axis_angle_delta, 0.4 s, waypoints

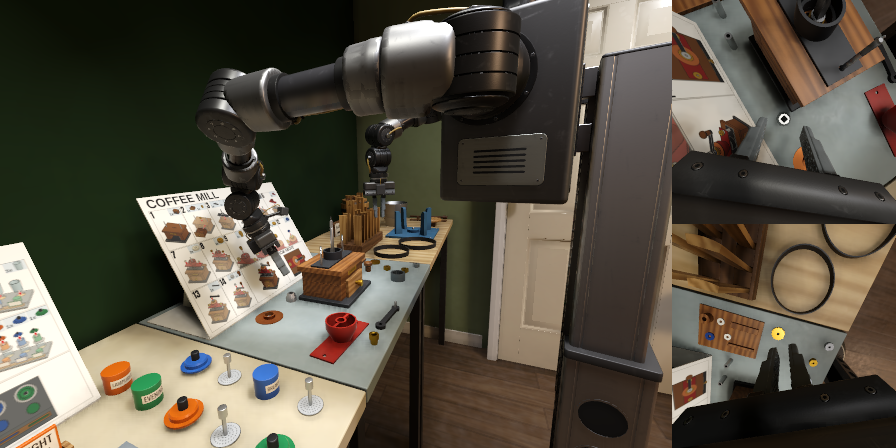R 511 -310 1032, 0 0 -100, -78 -63 0, 15. L 573 139 949, -22 -36 -91, -85 52 0, 47. Base. Camera -33 698 1227, 58 -79 -19, -81 -59 -4

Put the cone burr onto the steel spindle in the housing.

right position: 0.0 -0.1 0.0; rotation: 0.99 0.14 0.01 0.1
left position: -1.2 -1.3 -6.4; rotation: 0.12 -0.04 -0.99 4.0
base: 0.0 0.0 0.0
